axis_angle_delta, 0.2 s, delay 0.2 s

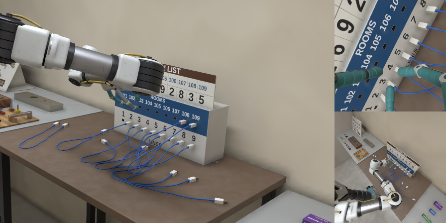R 639 -53 193, 75 -5 -66, -66 5 -75, 29, tips 0 -21 200, 18 10 199, -18 10 200. Base. Camera -512 -1253 646, 72 64 -28, 68 -73 7

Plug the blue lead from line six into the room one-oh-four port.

position: -0.1 -1.0 -6.6; rotation: -0.13 0.78 0.61 2.1; gripper: 0.9; thumb: 0.0 1.0 -0.2; index: -1.0 -0.6 -0.3; middle: 1.2 -0.6 -0.3
base: 0.0 0.0 0.0
